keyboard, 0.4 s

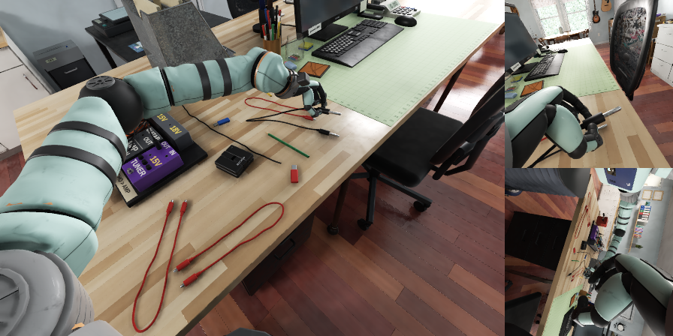R 477 214 42, 13 65 75, -99 0 17, 14, tips 14 21 90, 14 58 92, 5 37 62. L 139 372 481, 47 83 -30, -54 0 -84, 3, tips 14 -28 90, 15 -48 91, 6 -37 53. Base. Head 28 38. Camera 484, -8 76 64, 99 11 0

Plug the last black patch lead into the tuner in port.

R> x1 L> r45 x3 thumb 0 -1 0 index 0 1 0
